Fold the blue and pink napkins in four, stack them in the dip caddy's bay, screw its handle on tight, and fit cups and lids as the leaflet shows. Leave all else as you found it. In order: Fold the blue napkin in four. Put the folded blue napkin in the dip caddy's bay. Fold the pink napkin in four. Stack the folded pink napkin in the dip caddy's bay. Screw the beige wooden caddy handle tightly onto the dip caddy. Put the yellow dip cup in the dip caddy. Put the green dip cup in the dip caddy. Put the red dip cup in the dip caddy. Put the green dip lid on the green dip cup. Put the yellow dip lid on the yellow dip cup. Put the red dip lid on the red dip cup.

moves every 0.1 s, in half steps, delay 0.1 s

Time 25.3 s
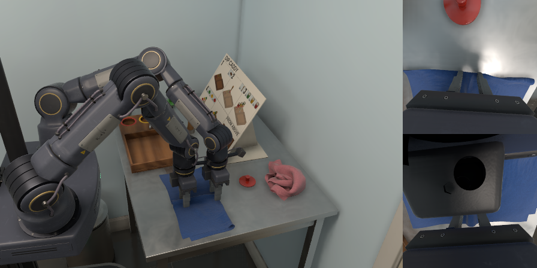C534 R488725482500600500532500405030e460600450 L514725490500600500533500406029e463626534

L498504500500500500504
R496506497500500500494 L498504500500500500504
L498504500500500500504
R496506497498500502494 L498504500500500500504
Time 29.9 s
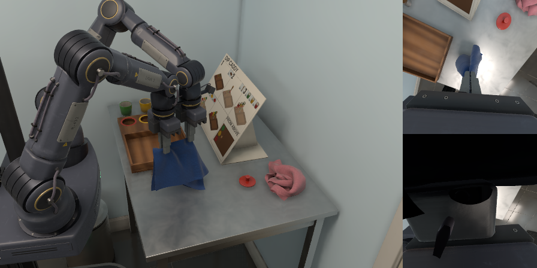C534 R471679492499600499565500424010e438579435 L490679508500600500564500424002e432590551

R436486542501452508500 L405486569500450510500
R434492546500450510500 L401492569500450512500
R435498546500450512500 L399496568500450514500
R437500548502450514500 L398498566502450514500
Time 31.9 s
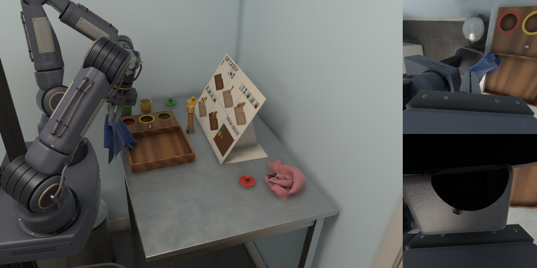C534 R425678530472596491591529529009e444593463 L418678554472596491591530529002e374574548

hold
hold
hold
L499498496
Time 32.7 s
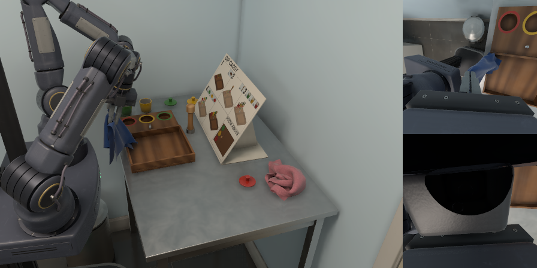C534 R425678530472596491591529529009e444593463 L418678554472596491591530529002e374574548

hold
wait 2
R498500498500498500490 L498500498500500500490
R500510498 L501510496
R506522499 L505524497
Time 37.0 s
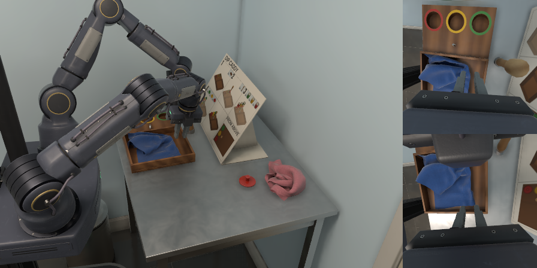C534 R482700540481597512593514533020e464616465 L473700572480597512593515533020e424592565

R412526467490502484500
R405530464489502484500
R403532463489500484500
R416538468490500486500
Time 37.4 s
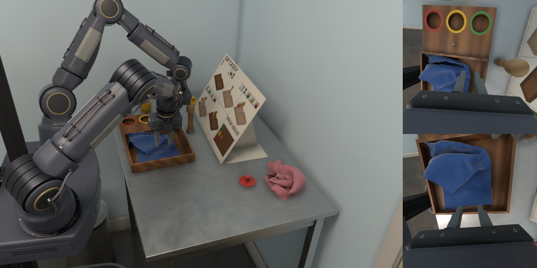C534 R465706535491599505595507531036e456606466 L473700572480597512593515533020e424592565

R428546472492500488500
R454556482495502493500
R479558490
R495546495
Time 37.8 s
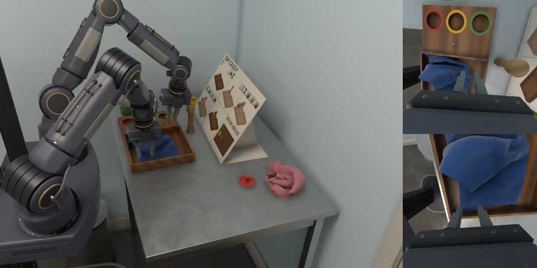C534 R451715529499600500595501531036e447603472 L472700572480597512593515533020e424592565

R498528498
R500510498
hold
hold
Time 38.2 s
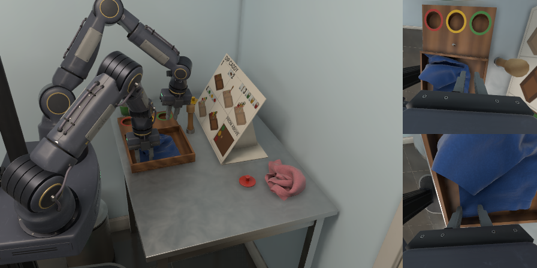C534 R451721529500600500595500530036e448606475 L473700572480597512593515533020e424592565

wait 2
R498504498500500500490
R498504498500500500490
R498504500500500500490
R498504498
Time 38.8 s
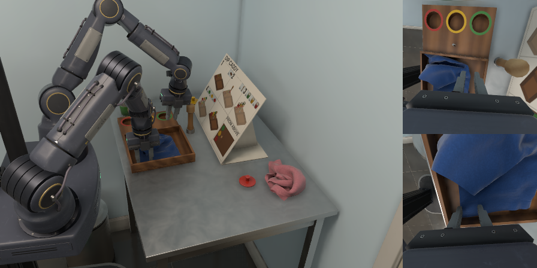C534 R451722529500600500595500530036e447606475 L473700572480597512593515533020e424592565

R497502495500498502490
R496502497500498502490
R496504497500500502492
R496504497500500502492
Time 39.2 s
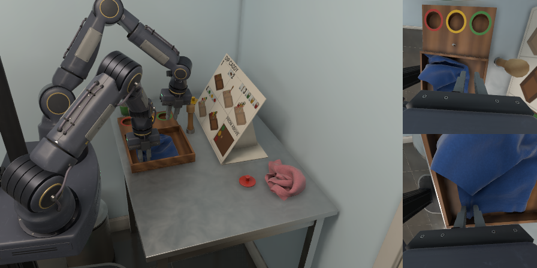C534 R451722529500600500595500531016e447606475 L473700572480597512593515533020e424592565

R499504496500500500495
hold
hold
hold
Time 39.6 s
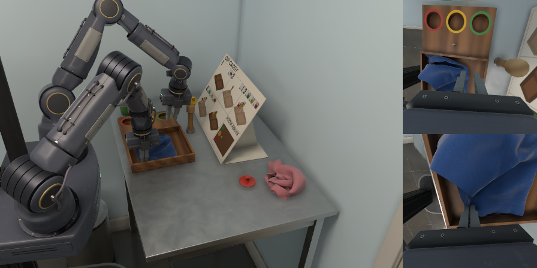C534 R450721529500600500595500531002e447606475 L473700572480597512593515533020e424592565

hold
R499498496500500500504 L498496498498500498540
R501490496 L498492498496500497500
R500476498 L496486499492498497500
R498462498 L496482499491498494500
R499444496 L494478501487498492500
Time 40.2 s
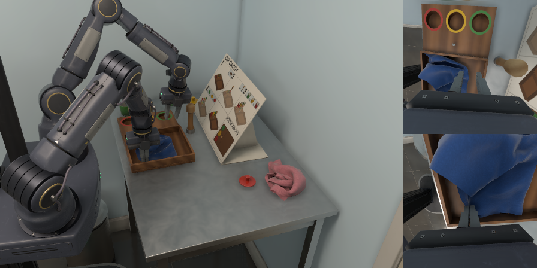C534 R451720529500600500595500531002e447605474 L473699572482598510593514533037e422592566

R501430492 L494474501486498489500
R506412491502500498500 L493470503482496489500
R508398489 L494466501480496486500
R511382486502500498500 L493464503480496486500
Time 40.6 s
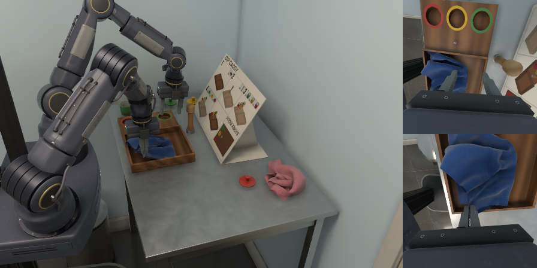C534 R451706528501600501595499531002e446597467 L472694573488599499594511533060e415589568

R511376484502500498500 L494464501480496486500
R511370484504500499500 L493462503478496486500
R511372484504500499500 L493462503478496486500
R511370482505500497500 L493464503478496486500
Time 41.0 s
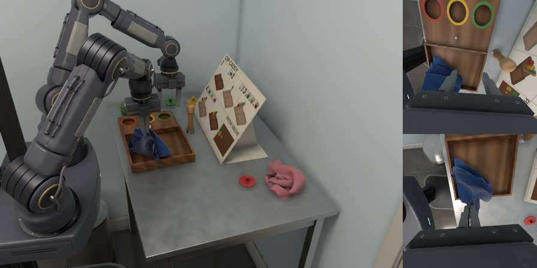C534 R454681525502600503595497531002e442587454 L471686574499599484594507535060e406587569

R511372482505500497500 L494464501480496486500
R516374478 L493462503480496486500
R519384473504500499500 L494462499478496486525
R526394466 L497466493478496486500
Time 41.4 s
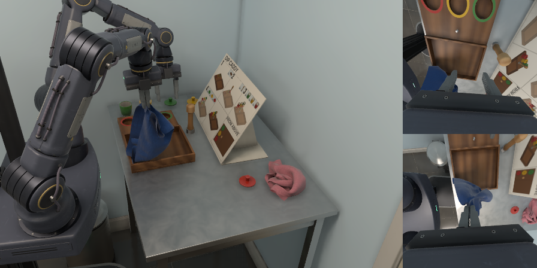C534 R457655522503600506595495531002e437580443 L470679575509595470593503536060e400585570

R531408459504500501500 L499470482478498488500
R539422450504500501500 L503476470476498488500
R544434443504500503500 L507480461476498488500
R552448434504500503500 L511484447474498487500
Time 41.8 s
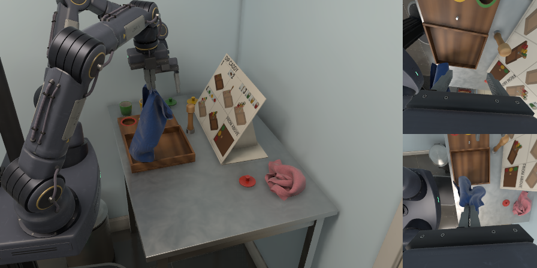C534 R463635514503600509595494530002e435578435 L470673572518588455592501538085e396585570

R557456428505500505500 L515486438473500489500
R560462423 L518492428473500489500
R560464423503500505500 L519494422473500489500
R557464424503500505500 L519494422474500487500
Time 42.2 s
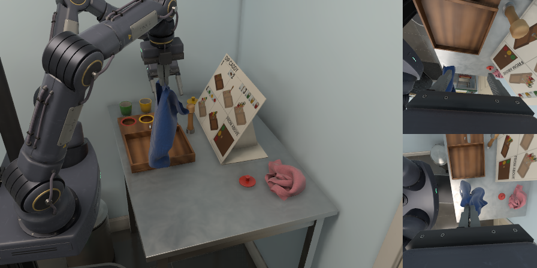C534 R475626500500599512595496530002e436577426 L473671560525576440592500539085e395586571

R560464423505500505500 L521492424472500487500
R559464425506500503500 L521492424473500489500
R560464423504500503500 L519494422473500489500
R552468430503500505500 L519492424474500487500
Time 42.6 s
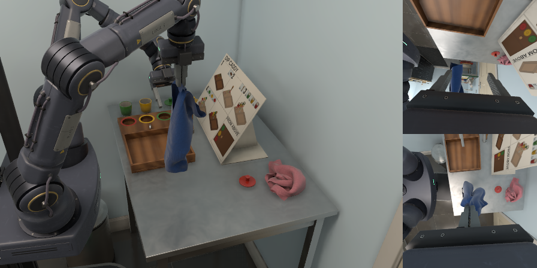C534 R488618485497599516595498530002e438578419 L478670545531561427592500539085e397588574

R547472439 L518492428473500489500
R539476450502500502500 L517492434475500490500
R531480459502500502500 L514494440477500490500
R521486469 L510496451481500491500
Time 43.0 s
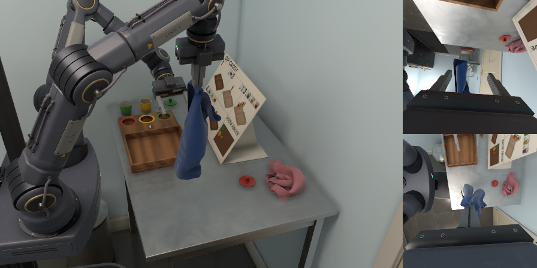C534 R498612473495598518595500530002e442580418 L482668530534544417592500538085e401593578

R514488478502500500500 L509496461485500493500
R506494489 L507494473490500496500
L503496480494500497500
hold
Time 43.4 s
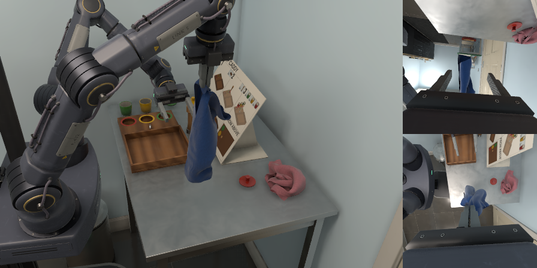C534 R502610468494598519595500531002e444582418 L485668522536533413592500539085e404597582

hold
L498498498
R498498498
hold
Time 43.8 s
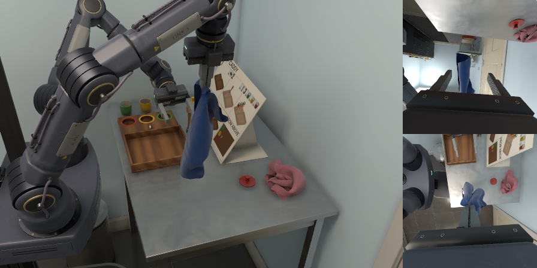C534 R502610468494598519595500531002e444582418 L485668521537532413592500538085e405598583

hold
hold
hold
hold
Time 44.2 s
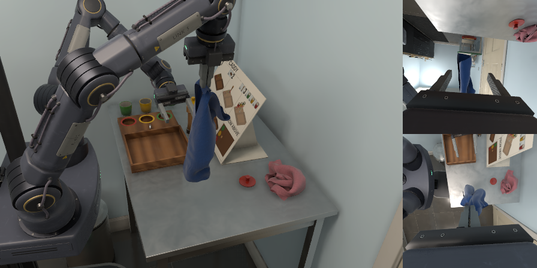C534 R502610468494598519595500531002e444582418 L485668520537532413592500538085e405598582

hold
hold
hold
hold
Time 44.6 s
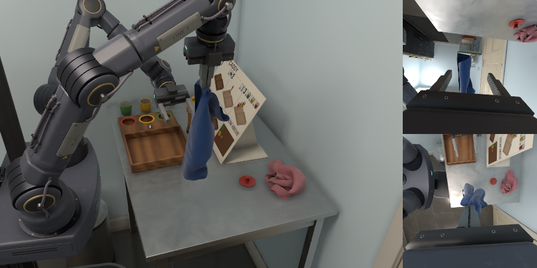C534 R502610468494598519595500531002e444582418 L485668520537532413592500538085e405598582

hold
L496502485500502500494
L497506469500506500500
L495514442498510500500
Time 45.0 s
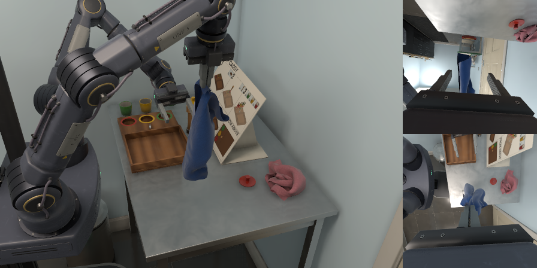C534 R502610468494598519595500531002e444582418 L485668520536532412592500538085e405598583

L495520422500514500494
L496524406500518500500
L495524396500518500494
L497526398500516500500
